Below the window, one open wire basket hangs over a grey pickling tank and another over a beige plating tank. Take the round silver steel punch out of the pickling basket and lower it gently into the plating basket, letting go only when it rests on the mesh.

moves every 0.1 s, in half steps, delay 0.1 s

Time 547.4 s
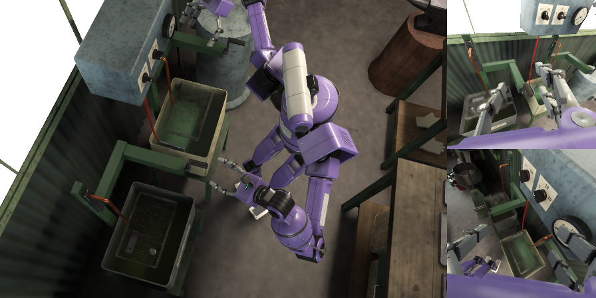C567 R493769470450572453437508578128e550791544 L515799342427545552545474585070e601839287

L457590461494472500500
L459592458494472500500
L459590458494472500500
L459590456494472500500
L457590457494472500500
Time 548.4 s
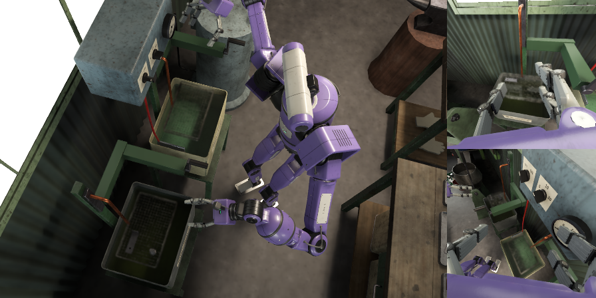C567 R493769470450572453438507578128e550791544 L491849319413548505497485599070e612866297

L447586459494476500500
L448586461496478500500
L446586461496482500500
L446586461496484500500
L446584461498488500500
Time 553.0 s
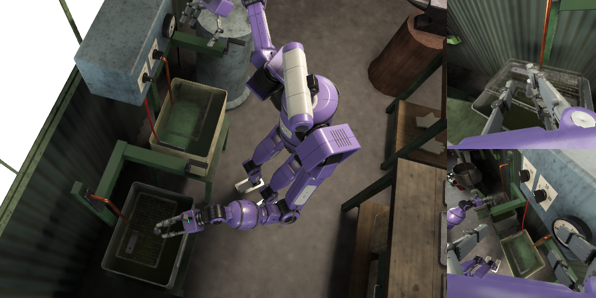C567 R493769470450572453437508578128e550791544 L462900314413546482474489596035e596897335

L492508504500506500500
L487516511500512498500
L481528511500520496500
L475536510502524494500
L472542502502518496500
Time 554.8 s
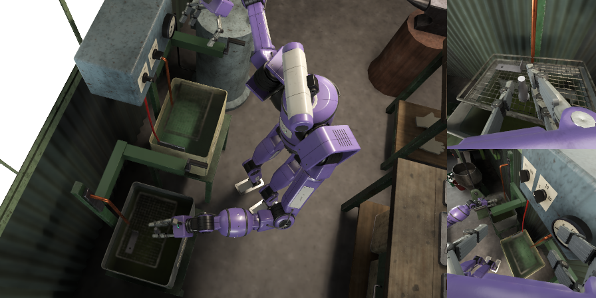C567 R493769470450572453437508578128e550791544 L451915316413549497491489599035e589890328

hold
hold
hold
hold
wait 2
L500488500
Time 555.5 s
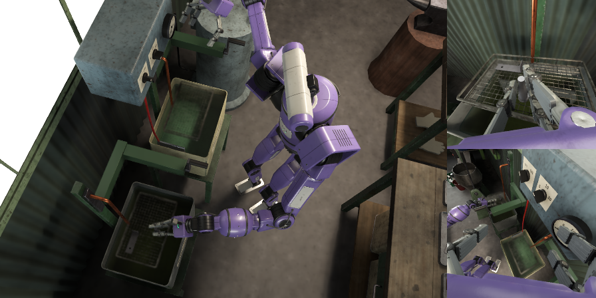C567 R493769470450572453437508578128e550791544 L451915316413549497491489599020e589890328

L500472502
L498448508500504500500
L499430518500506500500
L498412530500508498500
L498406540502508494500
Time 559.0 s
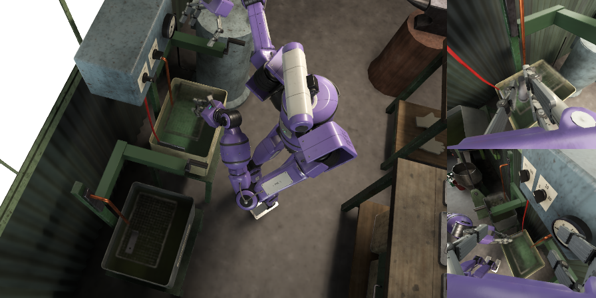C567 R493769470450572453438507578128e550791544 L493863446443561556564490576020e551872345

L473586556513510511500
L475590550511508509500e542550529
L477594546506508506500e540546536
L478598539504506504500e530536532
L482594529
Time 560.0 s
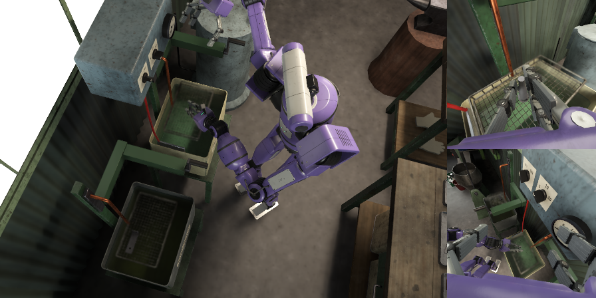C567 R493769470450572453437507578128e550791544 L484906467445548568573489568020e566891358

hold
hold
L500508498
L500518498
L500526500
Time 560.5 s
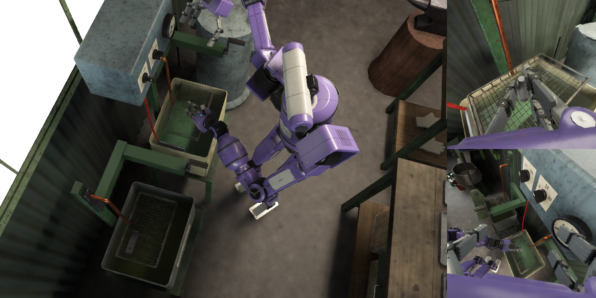C567 R493769470450572453437508578128e550791544 L484908467445549568573489568020e567891358

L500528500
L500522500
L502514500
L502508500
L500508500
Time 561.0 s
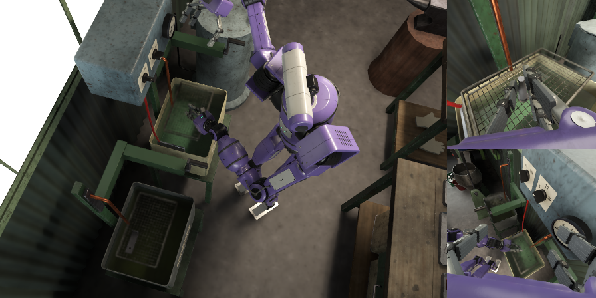C567 R493769470450572453437508578128e550791544 L484914467445549568573489568020e569893358

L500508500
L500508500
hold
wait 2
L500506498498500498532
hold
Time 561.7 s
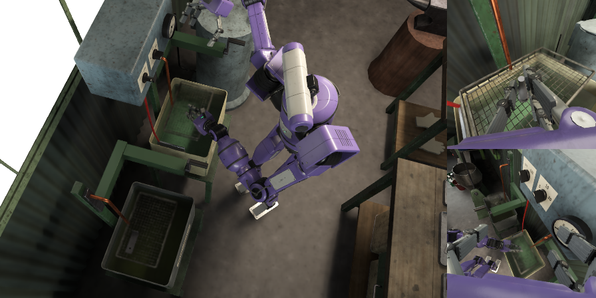C567 R493769470450572453437508578128e550791544 L484915467445548568573489568020e569893359

hold
hold
hold
hold
L502494498
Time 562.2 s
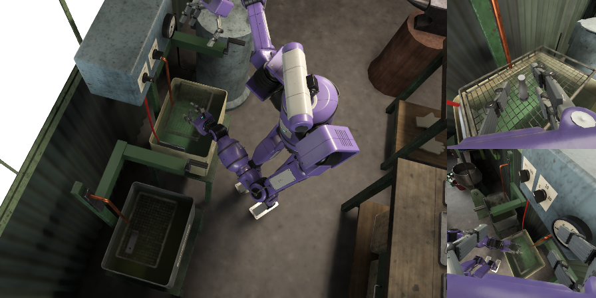C567 R493769470450572453437508578128e550791544 L484916467445549567573489568052e569893359

L506486494
L513472483e503494478
L520454475e504492468
L526440468e504492462
L530434464e506492460
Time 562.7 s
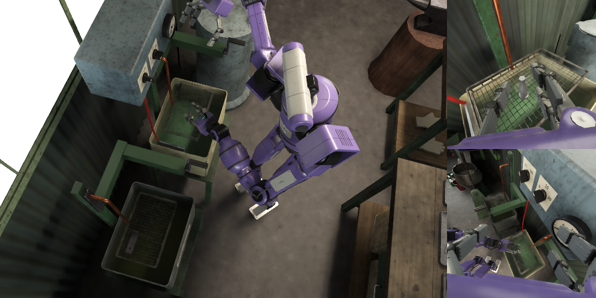C567 R493769470450572452437508578128e550791544 L486911464445549567573489568052e569892354

L530432462e504490460
L530432464e502486462
L524444470e500488470
L517460479e499490480
L509478489e499496488
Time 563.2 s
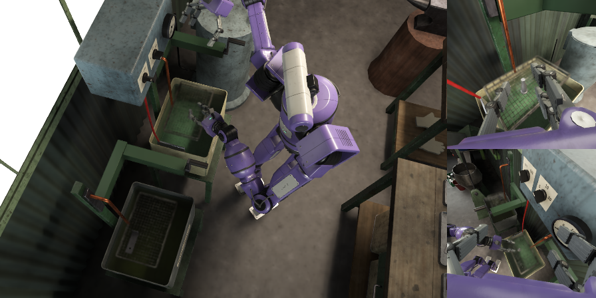C567 R493769470450572452437508578128e550791544 L495892454445549567573489568052e570889344

L504490496e500498494
L500498500
hold
hold
hold
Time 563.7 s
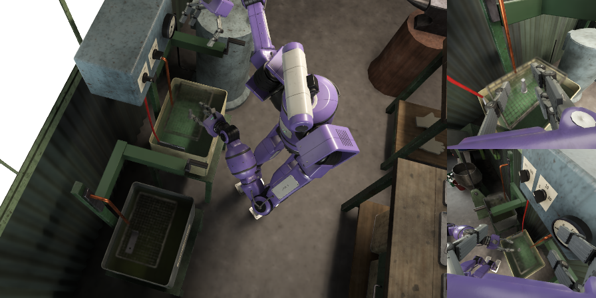C567 R493769470450572453437508578128e550791544 L496889452445549567573489568052e570888343

hold
hold
hold
hold
hold
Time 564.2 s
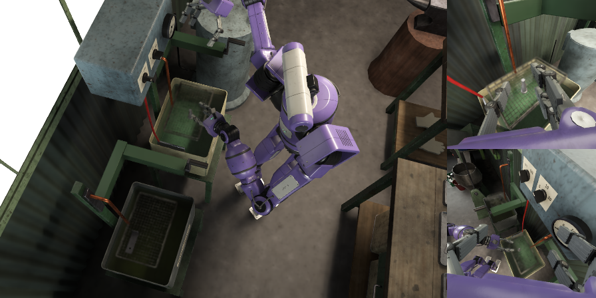C567 R493769470450572453437508578128e550791544 L496889452445549567573489568052e570888343

done
